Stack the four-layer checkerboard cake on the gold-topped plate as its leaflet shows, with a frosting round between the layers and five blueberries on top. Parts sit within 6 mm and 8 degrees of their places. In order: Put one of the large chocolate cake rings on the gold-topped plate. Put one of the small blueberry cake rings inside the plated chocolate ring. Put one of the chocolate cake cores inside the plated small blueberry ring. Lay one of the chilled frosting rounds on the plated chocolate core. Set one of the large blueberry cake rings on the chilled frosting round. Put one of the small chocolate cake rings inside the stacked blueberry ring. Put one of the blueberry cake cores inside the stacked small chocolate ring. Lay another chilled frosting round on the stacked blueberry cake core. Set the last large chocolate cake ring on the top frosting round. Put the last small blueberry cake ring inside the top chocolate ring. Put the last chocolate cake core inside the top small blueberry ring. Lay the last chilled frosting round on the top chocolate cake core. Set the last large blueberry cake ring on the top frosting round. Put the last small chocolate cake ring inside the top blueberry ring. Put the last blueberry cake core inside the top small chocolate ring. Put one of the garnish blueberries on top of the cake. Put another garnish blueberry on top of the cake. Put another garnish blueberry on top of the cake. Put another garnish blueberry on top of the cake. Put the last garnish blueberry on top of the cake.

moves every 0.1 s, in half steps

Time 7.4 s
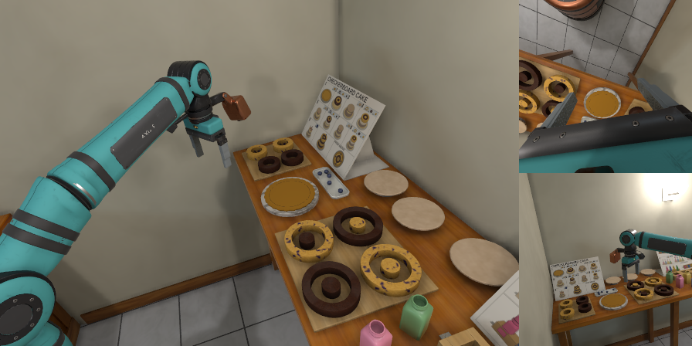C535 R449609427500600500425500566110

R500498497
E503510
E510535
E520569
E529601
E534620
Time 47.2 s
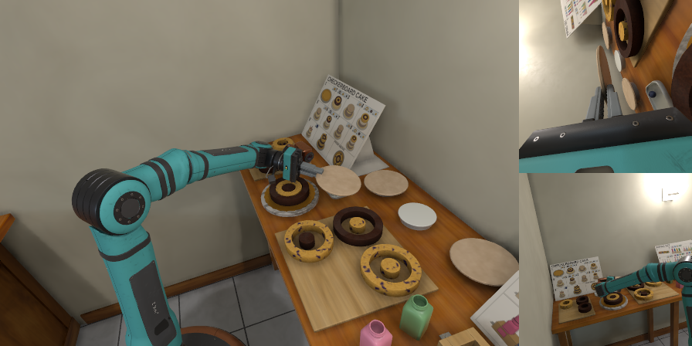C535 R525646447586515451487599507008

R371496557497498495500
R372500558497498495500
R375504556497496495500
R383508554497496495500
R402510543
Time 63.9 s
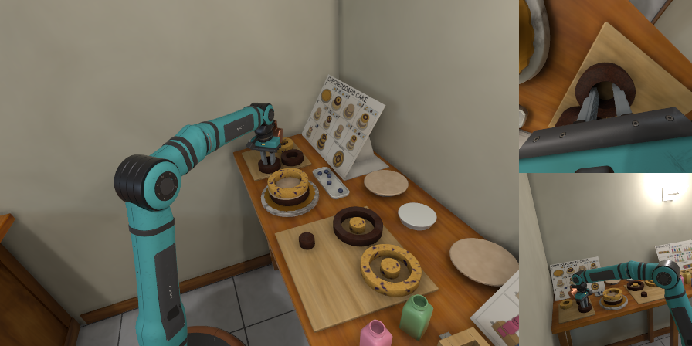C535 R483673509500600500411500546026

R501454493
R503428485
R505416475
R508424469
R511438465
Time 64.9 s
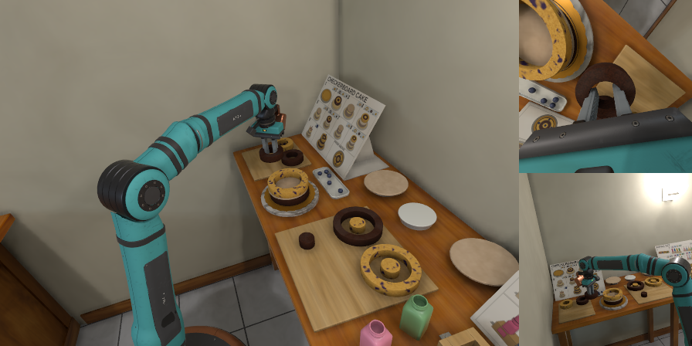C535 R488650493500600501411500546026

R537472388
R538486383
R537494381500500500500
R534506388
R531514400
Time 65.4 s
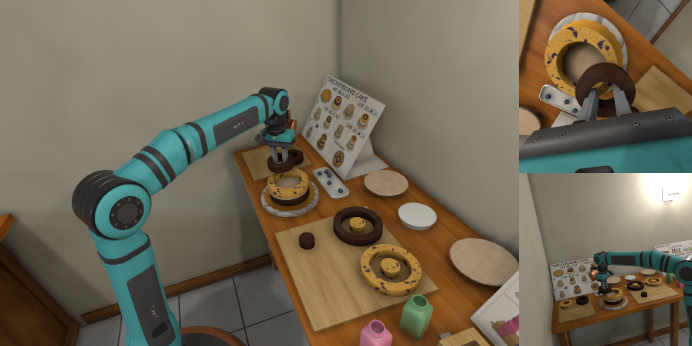C535 R496648468499600500411499546026

R524520424
R516518449
R507512474
hold
hold
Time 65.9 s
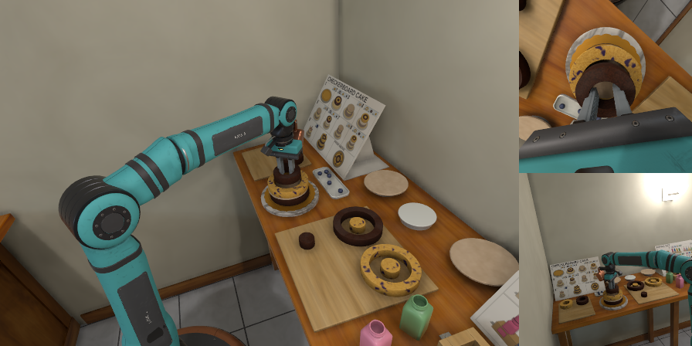C535 R499651458499600500411499546026

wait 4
R497496499
hold
hold
hold
R497500499
R497508499
R497518499
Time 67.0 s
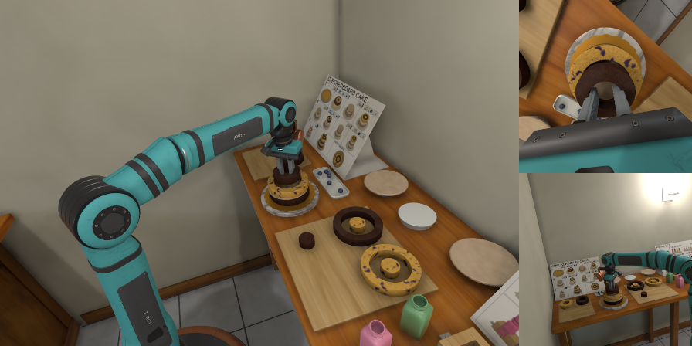C535 R499652458500600500411500546026

R497526499
R497528499
R499530498
R499530498
R499524498
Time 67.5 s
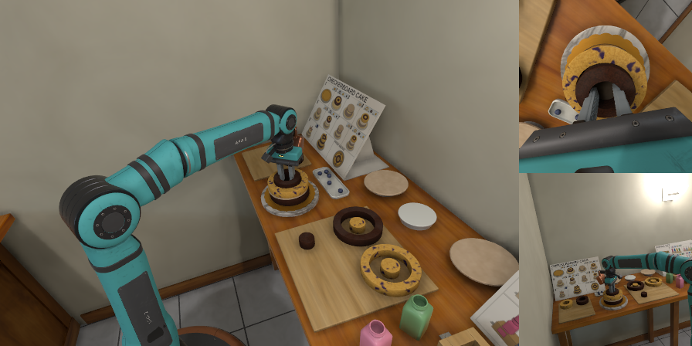C535 R499658458500600500411500546026

R497516499
R497508499
hold
hold
R499498498500500500490
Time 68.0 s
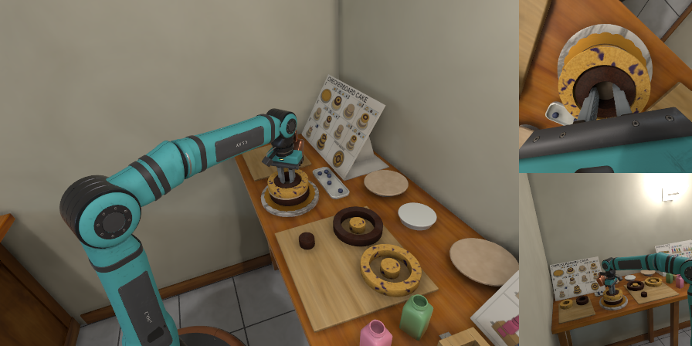C535 R499661458500600500411500546026

hold
hold
hold
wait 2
R499480498
R500460496
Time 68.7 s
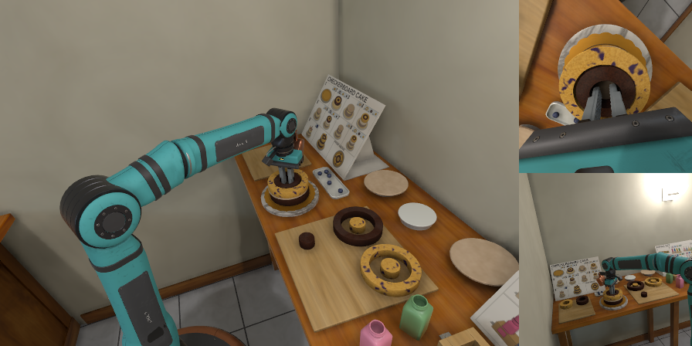C535 R499660458500600500411500546016

R509448486
R524450472
R548462450
R569472428500500500538
R582484415
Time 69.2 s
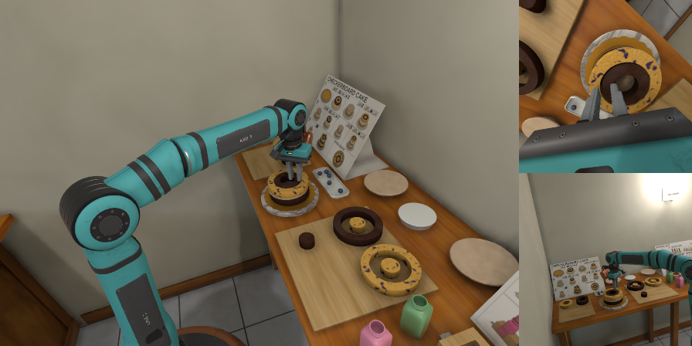C535 R508651449499600500411499546031

R585494408
R588504409
R588510409
R588516409
R586520410
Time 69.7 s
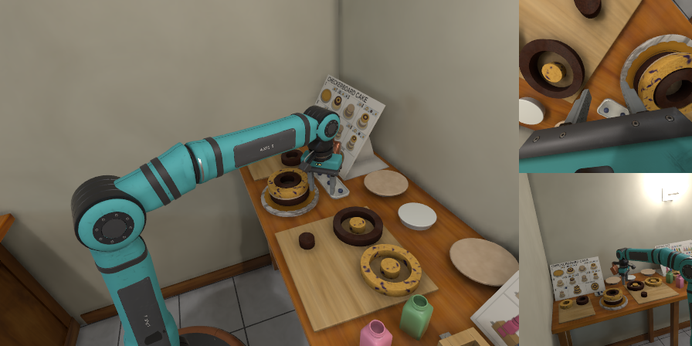C535 R527653430499600501411499546054

R586526410
R583532412499500498500
R576538420
R565538430
R547534448
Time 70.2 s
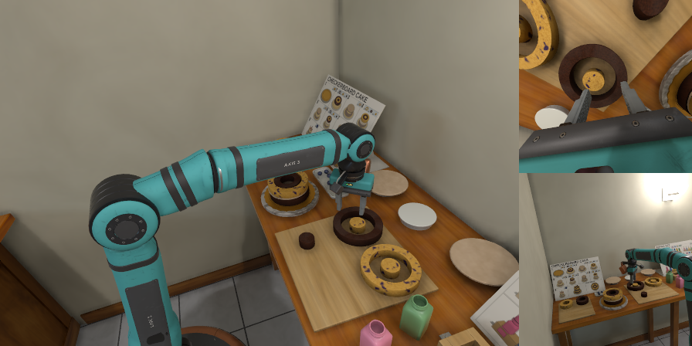C535 R544661413499600501411499546054

R532526465
R513514482
hold
R499500498
hold
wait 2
